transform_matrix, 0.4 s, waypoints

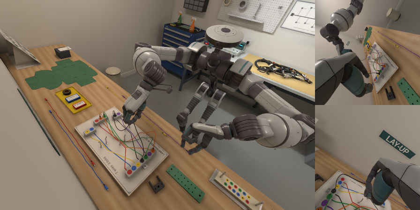R 929 5 258, 14 -1 -99, 99 1 14, 0, tips 24 51 134, 28 65 135, 9 56 79. L 824 260 226, 60 -10 -79, -1 99 -13, 10, tips 22 -36 153, 23 -79 155, 8 -54 93. Base. Camera 1207 352 777, -59 -45 -67, -68 72 11
right matrix: -0.004 0.990 0.143 0.929 1.000 0.005 -0.007 0.005 -0.007 0.143 -0.990 0.258; gripper: 0.000; thumb: 0.024 0.051 0.134; index: 0.028 0.065 0.135; middle: 0.009 0.056 0.079
left matrix: -0.799 -0.008 0.602 0.824 -0.084 0.992 -0.098 0.260 -0.596 -0.129 -0.793 0.226; gripper: 0.010; thumb: 0.022 -0.036 0.153; index: 0.023 -0.079 0.155; middle: 0.008 -0.054 0.093
base: 0.000 0.000 0.000

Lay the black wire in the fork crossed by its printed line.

right matrix: -0.005 0.999 0.045 0.869 1.000 0.005 -0.004 0.091 -0.004 0.045 -0.999 0.198; thumb: 0.028 0.072 0.119; index: 0.032 0.046 0.122; middle: 0.009 0.056 0.078
left matrix: -0.799 -0.009 0.601 0.824 -0.084 0.992 -0.097 0.260 -0.595 -0.129 -0.793 0.225; thumb: 0.021 -0.036 0.153; middle: 0.008 -0.054 0.092
